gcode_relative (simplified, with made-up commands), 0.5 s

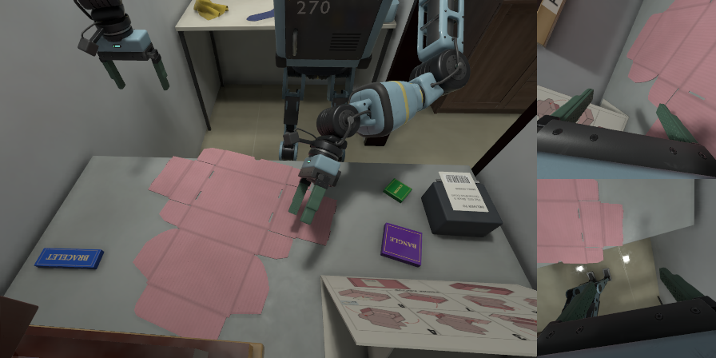R 394 -476 1023, 0 0 -100, 0 -100 0, 110. L 672 -62 909, 79 -33 -51, -59 -20 -78, 110. Base. Camera 945 -81 1390, -59 -10 -80, -10 99 -4

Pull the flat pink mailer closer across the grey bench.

T2 G91 G1 X-19.0 Y32.5 Z-38.6 A-6.1 B28.4 C13.8 S110.0
